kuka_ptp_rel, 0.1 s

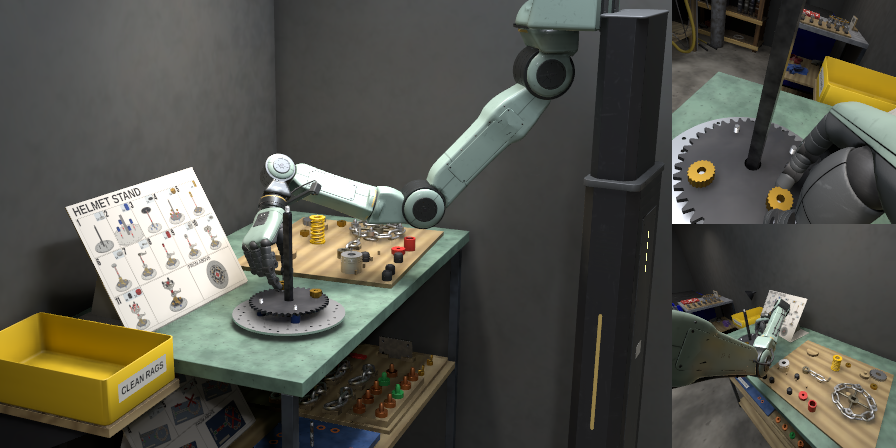R joints -35 36 74 42 -96 -37, 487 477 66, -34 5 -94, 4 100 3, 8, tips 18 37 148, 21 75 149, 8 53 81, -13 49 72. Torso joints 627. Camera -607 2163 763, 47 -84 -27, -87 -49 0

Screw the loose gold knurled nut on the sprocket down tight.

PTP_REL {A1 -0.38, A2 -3.00, A3 5.28, A4 -3.20, A5 2.72, A6 7.23}
GRIP(0.0)
SET_thumb({thumb_x -0.9, thumb_y -1.0, thumb_z 1.0})
SET_index({index_x -1.0, index_y 2.1, index_z 1.0})
SET_middle({middle_x 0.0, middle_y 0.0, middle_z -1.1})
SET_ring({ring_x 0.0, ring_y 0.2, ring_z -1.7})
